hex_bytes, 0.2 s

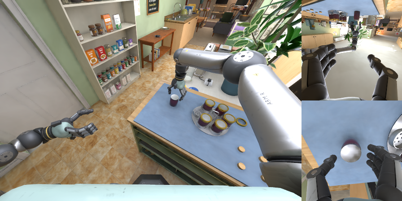R 190 538 542, 2 100 -1, 84 -3 -55, 79, tips 0 -49 145, 23 48 147, 0 47 147, -23 47 147. L -293 428 262, 90 2 43, -43 -1 90, 84, tips 0 51 145, 23 -49 146, 0 -50 146, -23 -50 146. Base. Camera 1542, 0 74 67, 100 0 0

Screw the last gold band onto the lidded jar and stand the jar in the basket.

84893975E8117F08595E38008008008008008008008008008008008008028057FE80080080054D800800800800800800800800800800800800800800800
